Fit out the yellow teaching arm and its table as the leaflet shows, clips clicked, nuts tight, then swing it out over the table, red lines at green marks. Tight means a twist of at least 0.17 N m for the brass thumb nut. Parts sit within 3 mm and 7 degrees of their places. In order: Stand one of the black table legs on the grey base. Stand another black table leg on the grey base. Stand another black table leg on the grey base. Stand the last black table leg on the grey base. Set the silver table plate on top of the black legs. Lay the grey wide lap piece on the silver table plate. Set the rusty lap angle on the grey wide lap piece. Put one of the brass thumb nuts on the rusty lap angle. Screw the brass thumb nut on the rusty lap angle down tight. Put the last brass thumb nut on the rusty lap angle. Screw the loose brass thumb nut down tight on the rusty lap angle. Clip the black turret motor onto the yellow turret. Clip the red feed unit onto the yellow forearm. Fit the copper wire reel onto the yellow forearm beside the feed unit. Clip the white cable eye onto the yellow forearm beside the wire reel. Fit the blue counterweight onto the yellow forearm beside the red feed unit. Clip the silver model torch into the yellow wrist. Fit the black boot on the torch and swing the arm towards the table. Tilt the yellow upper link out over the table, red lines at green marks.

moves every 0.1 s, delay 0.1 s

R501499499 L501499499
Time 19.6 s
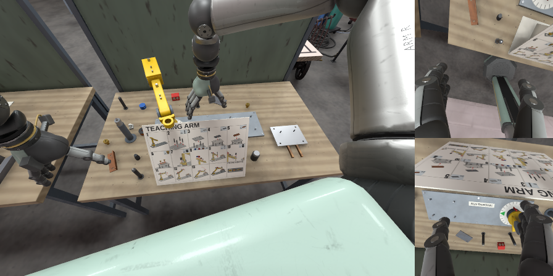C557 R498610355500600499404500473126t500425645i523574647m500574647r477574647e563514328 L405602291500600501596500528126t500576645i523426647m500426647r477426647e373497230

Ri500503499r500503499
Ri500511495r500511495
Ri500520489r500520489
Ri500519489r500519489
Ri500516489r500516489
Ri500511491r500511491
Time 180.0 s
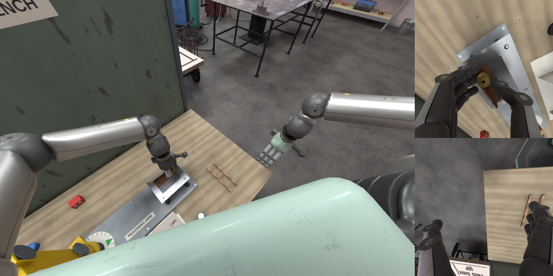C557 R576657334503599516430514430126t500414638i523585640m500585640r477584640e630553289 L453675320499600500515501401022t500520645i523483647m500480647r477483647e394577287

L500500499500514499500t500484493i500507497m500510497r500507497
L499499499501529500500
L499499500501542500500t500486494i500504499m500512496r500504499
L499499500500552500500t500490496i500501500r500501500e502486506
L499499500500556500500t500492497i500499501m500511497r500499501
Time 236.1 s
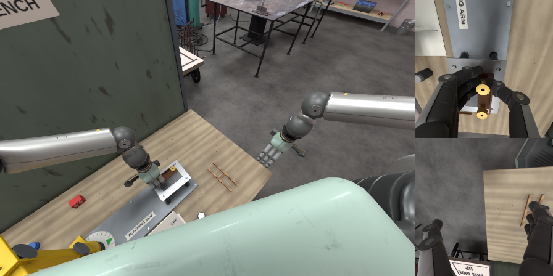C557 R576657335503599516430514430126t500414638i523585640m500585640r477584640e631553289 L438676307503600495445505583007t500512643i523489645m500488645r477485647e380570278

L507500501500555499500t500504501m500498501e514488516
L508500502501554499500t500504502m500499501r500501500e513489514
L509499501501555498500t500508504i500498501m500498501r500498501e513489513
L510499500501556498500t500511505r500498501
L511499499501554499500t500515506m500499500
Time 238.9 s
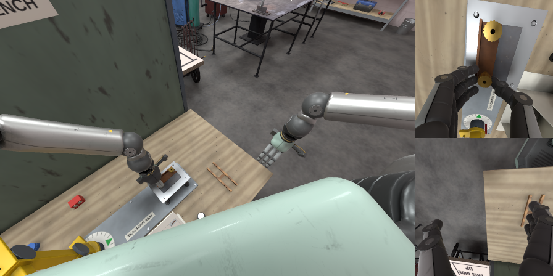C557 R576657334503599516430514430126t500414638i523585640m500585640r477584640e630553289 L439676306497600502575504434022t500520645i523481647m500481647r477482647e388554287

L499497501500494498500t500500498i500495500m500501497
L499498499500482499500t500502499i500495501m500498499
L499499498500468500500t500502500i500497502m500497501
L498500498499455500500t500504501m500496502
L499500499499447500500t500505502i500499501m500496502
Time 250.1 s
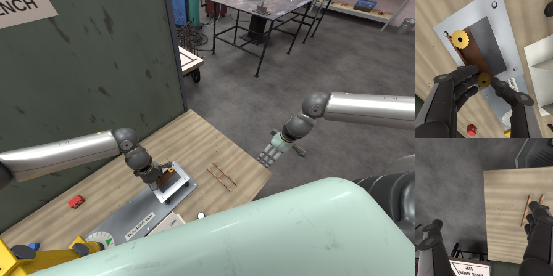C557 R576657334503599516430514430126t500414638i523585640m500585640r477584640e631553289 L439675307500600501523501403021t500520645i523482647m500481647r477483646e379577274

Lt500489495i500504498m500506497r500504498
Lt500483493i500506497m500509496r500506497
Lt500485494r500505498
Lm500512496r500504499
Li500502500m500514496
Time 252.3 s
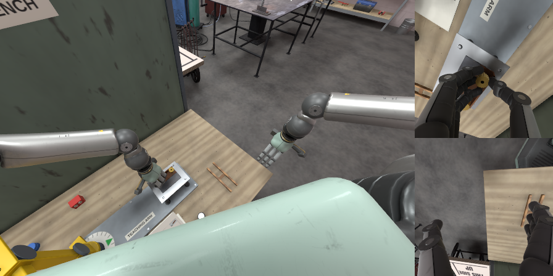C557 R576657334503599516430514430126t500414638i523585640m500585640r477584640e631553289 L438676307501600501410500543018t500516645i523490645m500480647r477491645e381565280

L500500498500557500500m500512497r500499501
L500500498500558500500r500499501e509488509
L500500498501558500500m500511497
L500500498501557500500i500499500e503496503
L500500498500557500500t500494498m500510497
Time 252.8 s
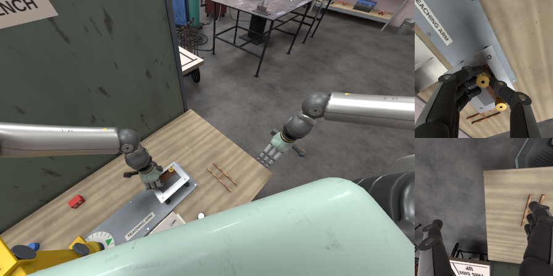C557 R576657334503599516430514430126t500414638i523585640m500585640r477584640e630553289 L439675307500600500496500600019t500517645i523489645m500481647r477489645e384558284

L499500498500558500500e502503501
L499500498501557500500
L499500497501557499500e500503499
L499500498500558500500t500492497
L499500498500557500500e500502500
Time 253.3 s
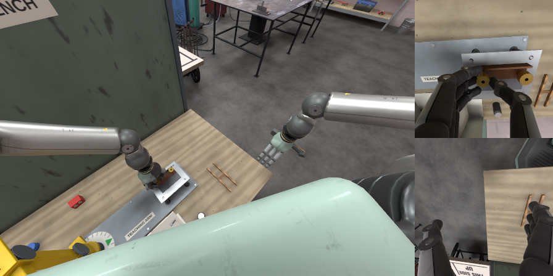C557 R576657334503599516430514430126t500414638i523585640m500585640r477584640e630553289 L439675307500600500587500550019t500518645i523488645m500481647r477489645e385557284

L499500498501556500500
L499500498501557499500
L499500498500552500500
L499500498500542500500m500511496
L499500498500528499500
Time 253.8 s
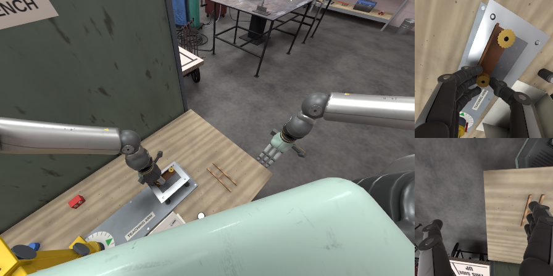C557 R576657334503599516430514430126t500414638i523585640m500585640r477584640e630553289 L439675307499600500586501448019t500517645i523488645m500481647r477489645e387555286

L499500499500513499500
Lt500492497i500501500r500501499
Lt500490497
hold
Lt500495498m500506498
Lt500501500i500499500m500501500r500499501
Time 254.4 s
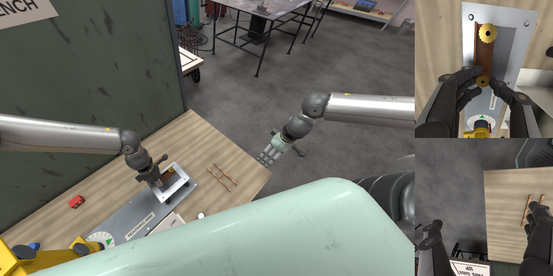C557 R576657334503599516430514430126t500414638i523585640m500585640r477584640e630553289 L439675307500600500570500429019t500517645i523489645m500480647r477490644e387553287

L498499499m500499500
L498499500t500501500i500498500r500498501
L498499500500493500500t500501500i500498500m500499500r500498500
L499499499500479500500i500498500m500499500r500498500
L499499499500464500500t500504499i500494500m500495500r500494500
L499499499500452500500t500508499i500490501m500494500r500489501
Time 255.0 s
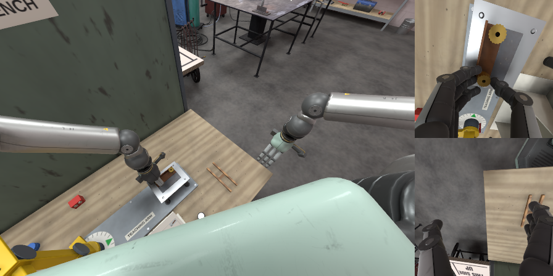C557 R576657334503599516430514430126t500414638i523585640m500585640r477584640e630553289 L438675307500600500584500446024t500520645i523487645m500479647r477487645e386554286

L499499499500445501500t500509499i500490501m500496499r500489501
L500500498500442501500t500505500i500493501m500499499
L500500498500442500500t500501501
L500499499500444500500t500499500e496510495
L500499499500444500500t500499500
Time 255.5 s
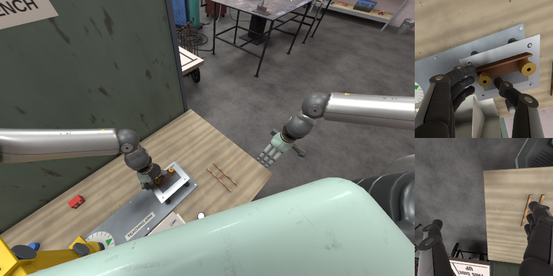C557 R576657334503599516430514430126t500414638i523585640m500585640r477584640e630553289 L438675307500600500589500546035t500528645i523476646m500475646r477476646e382562282

L500500498500443500500r500499500
L499500498500442500500
L499500499500442500500
L500500499499443500500e499509497
L500499499499443500500
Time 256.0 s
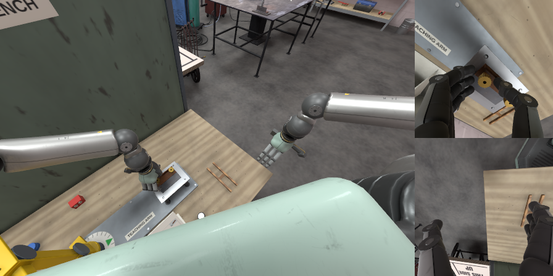C557 R576657334503599516430514430126t500414638i523585640m500585640r477584640e630553289 L438675307501600500500500600035t500527645i523476646m500475646r477475646e380568278

L500499499500444500500
L500499499500443500500
L500500499500442500500
L499500499500442500500e501508497
L499500499499443500500
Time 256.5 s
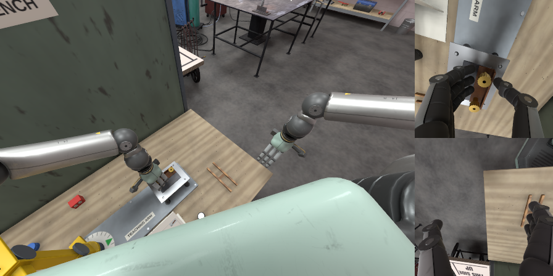C557 R576657334503599516430514430126t500414638i523585640m500585640r477584640e631553289 L439675307501600501411500546035t500527645i523476646m500475646r477475646e379574275

L500499500499443500500e501505499
L500499499500442500500e502500502
L500499499500443500500
L499499499500444500500e501500501
L499500499500442500500e501498502
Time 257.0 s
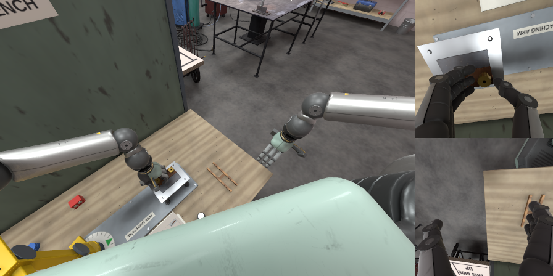C557 R576657334503599516430514430126t500414638i523585640m500585640r477584640e630553289 L439675307500600501417501444035t500527645i523476646m500475646r477475646e379576274

L499500499500442500500
L499500499500443500500e501500501
L499500498500448500500t500497500i500502500m500503500r500503500e501496503
L500499498500457500500t500493500i500506500m500507500r500506500
L500500497500471499500t500490500i500509500m500510500r500509500
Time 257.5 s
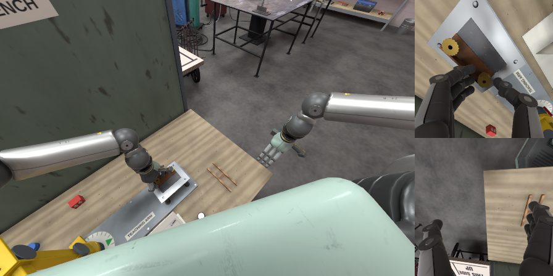C557 R576657334503599516430514430126t500414638i523585640m500585640r477584640e630553289 L439675307499600501505501400032t500526645i523477646m500476646r477476646e379576275

L499500497500487499500t500498499i500501500m500501500r500501500
L499500498500497500500t500492498i500503499m500503499r500504499
Lt500488495i500505498m500506497r500505498
Lt500485494i500507498m500509497r500508498
L499499499500508500500
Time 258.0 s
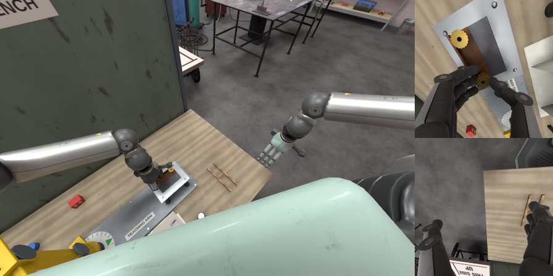C557 R576657334503599516430514430126t500414638i523585640m500585640r477584640e631553289 L439676307500600501524501403019t500517643i523485645m500480646r477484645e379577274

L499499499500522500500i500504499m500511497r500505499
L499499499500536500500m500513497e501491505
L499499499500549500500t500488496i500503500
L499499500501555500500
L499499500501557499500m500514496r500501500e501488505
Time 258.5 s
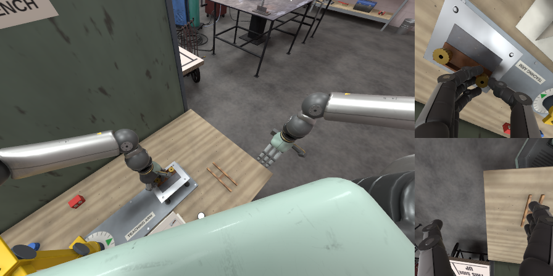C557 R576657334503599516430514430126t500414638i523585640m500585640r477584640e631553289 L438675307500600501462500407018t500516643i523490644m500480647r477490644e379574276

L499499499500556500500i500502500m500515496r500502500
L500500499500557500500t500487495
L500500499500557500500m500516495e504489507
L500499499500557500500
L501500499500557500500t500488496
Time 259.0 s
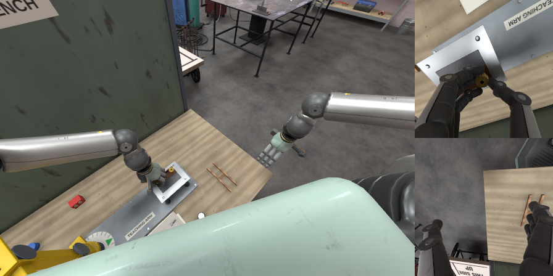C557 R576657334503599516430514430126t500414638i523585640m500585640r477584640e631553289 L438676307500600501401500490018t500515644i523492644m500480647r477492644e380568278

L500500499500557500500t500489496i500499500m500515496r500499500e505487508
L500500499500558500500t500490496m500514496
L500500499501558500500t500491496m500512496
L500500498501557500500t500492497i500498501r500499501
L500500497500557500500r500499501e509488509
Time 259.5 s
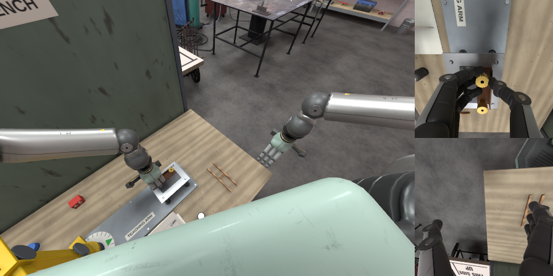C557 R576657334503599516430514430126t500414638i523585640m500585640r477584640e630553289 L438676307501600500445500583018t500516644i523491644m500480647r477491644e382562282

L500500498500558500500t500491497e507491507
L500500498501558500500e503496503
L500500497501556500500e502498502
L499500497500558500500e501501501
L499500497500558500500
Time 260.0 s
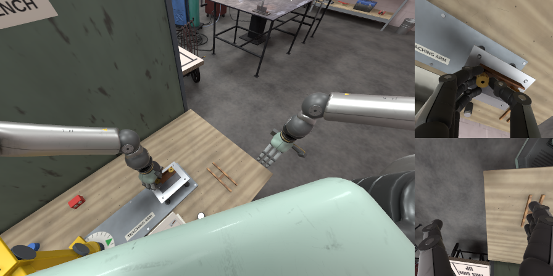C557 R576657334503599516430514430126t500414638i523585640m500585640r477584640e630553289 L439675307500600500548500588018t500517644i523490645m500481647r477490645e385557284

L499500498500557500500e500502500
L499500498501558500500t500491497m500511497r500499500
L499500498501557499500e500503499
L499500498500557500500
L498500498500557500500t500492497
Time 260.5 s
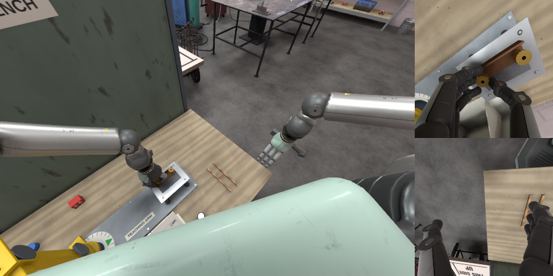C557 R576657334503599516430514430126t500414638i523585640m500585640r477584640e630553289 L439676307500600500600500498019t500517645i523490645m500480647r477490645e385558285

L498500498501552500500
L498500498501543499500
L499500499500528499500
L499500499500513500500
hold
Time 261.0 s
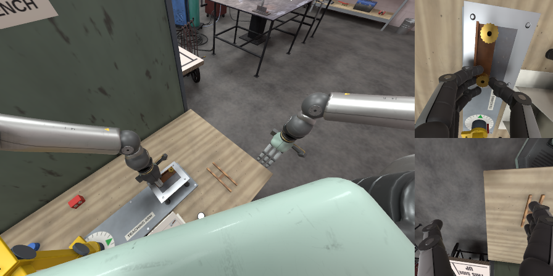C557 R576657334503599516430514430126t500414638i523585640m500585640r477584640e630553289 L439675307500600500570500429018t500517645i523490645m500480647r477489645e387553287

hold
Lt500494498m500508498
L498499500t500498499m500503499
Lt500501500m500499500
L498499500500498500500i500499500r500499500
L498499500500486500500i500498500m500499500r500498500
L498499499500472500500t500500499i500498500m500499500r500498500
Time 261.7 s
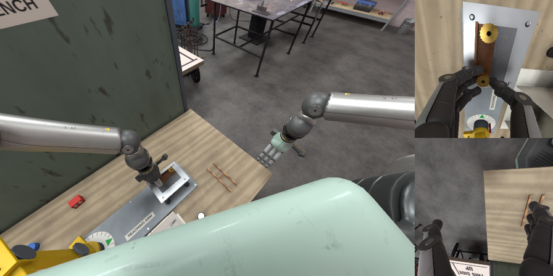C557 R576657334503599516430514430126t500414638i523585640m500585640r477584640e630553289 L438675307500600500571500429022t500519645i523490645m500479647r477489645e387553287

L499499499500459500500t500502499i500496500m500497500r500496500
L500499499500451500500t500506500i500491501m500494500r500491501
L499500499500446500500t500508499i500489501r500489501
L499500498500446500500t500507500i500491501r500491501e496511495
L500499498500446500500t500503500i500494501m500500499
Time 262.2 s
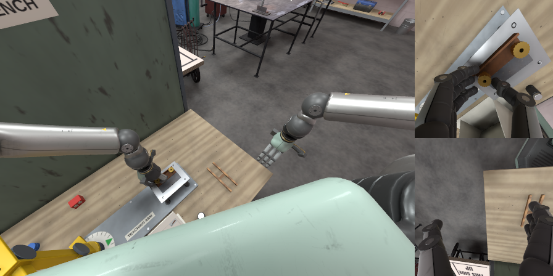C557 R576657334503599516430514430126t500414638i523585640m500585640r477584640e630553289 L438675307500600500600500500032t500524645i523481646m500475647r477481646e384559284

L501499499500446500500
L500500498500446500500
L499500498500446500500
L500499499500446500500
L500499499499446500500e498509496
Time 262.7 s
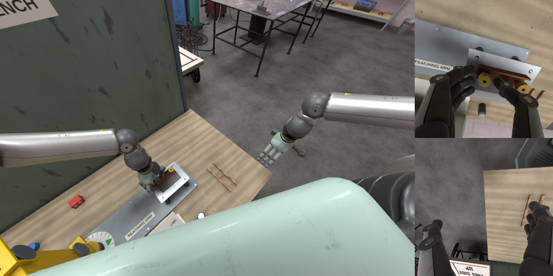C557 R576657334503599516430514430126t500414638i523585640m500585640r477584640e630553289 L438675307500600500551500586035t500527645i523475647m500475646r477476646e381565280

L500500498499446500500
L500500499500445500500
L499500499500445500500
L499499499500445500500e500508497
L499499499500446500500
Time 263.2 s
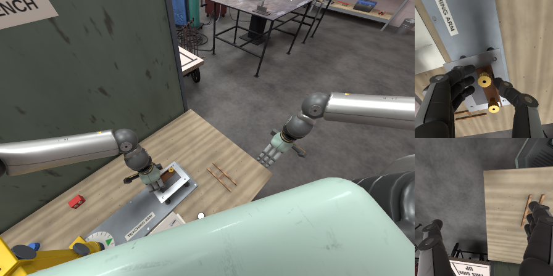C557 R576657334503599516430514430126t500414638i523585640m500585640r477584640e630553289 L439675307501600500452500587035t500527645i523475647m500475646r477476646e379572276

L500500499500448500500t500499500i500502500m500501500r500501500
L499501499499454500500t500495500i500505500m500505500r500504500
L498500500499465500500t500492500i500505500m500508500r500508500
L498500499500480500500t500490500i500505500m500510500r500504500
Lt500496500i500505500m500505500r500504500
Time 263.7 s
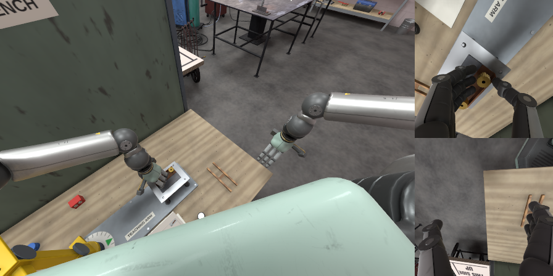C557 R576657334503599516430514430126t500414638i523585640m500585640r477584640e630553289 L438675307501600500402501518027t500524645i523479647m500479646r477479646e379576274

Lt500496500i500505500m500499500r500504500
L499500499500500500500t500497499i500501499m500503499r500501500
Lt500491497i500503499m500507498r500503499
L499499499500502500500t500486494i500505498m500511497r500505498
L499499499500514500500t500486494i500506498r500506498
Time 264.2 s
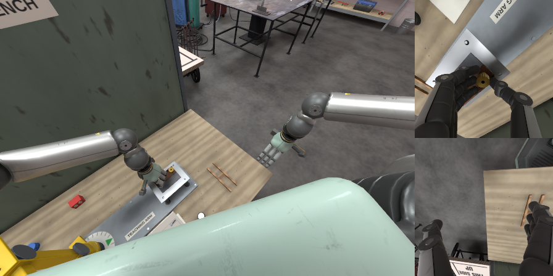C557 R576657334503599516430514430126t500414638i523585640m500585640r477584640e630553289 L438676307501600500401501512020t500518644i523484646m500480647r477484646e378576274

L500499499501528500500t500486494i500506498m500513496r500506498e502493505
L501499499501541500500t500487495m500514496
L501499499500550500500
L501499498500553500500t500487495m500515495
L500499499501555500500e503488507
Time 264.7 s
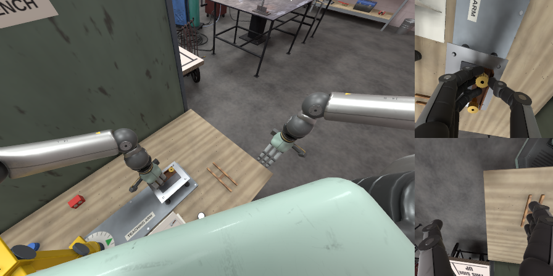C557 R576657334503599516430514430126t500414638i523585640m500585640r477584640e631553289 L438675307501600500424500565018t500516644i523491644m500480647r477491644e379573276

L500500498501554500500
L500500498500554500500
L500499498500555500500
L500499498501555500500e506488508
L500500498501554500500
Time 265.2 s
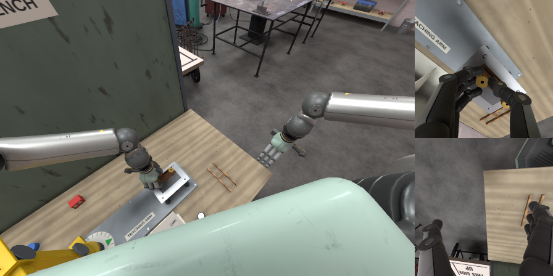C557 R576657334503599516430514430126t500414638i523585640m500585640r477584640e631553289 L439675307500600500517500599018t500516644i523491644m500480647r477491643e381567279

L499500498501554500500
L499499498500554500500
L499499497500554500500
L499500498501554499500e506486507
L499500498501555499500
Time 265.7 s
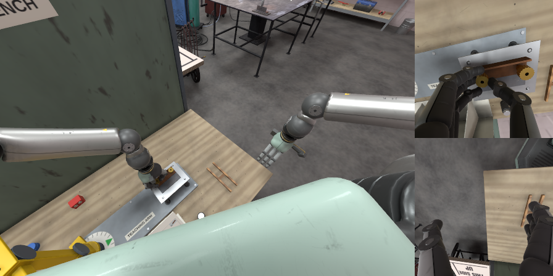C557 R576657334503599516430514430126t500414638i523585640m500585640r477584640e630553289 L439676307499600500593501536018t500516644i523491644m500480647r477491643e383562283

L498499498500554500500
L499500498500553500500
L499500499501545499500t500488495m500513496
L499500499500535499500
L498500499500519499500
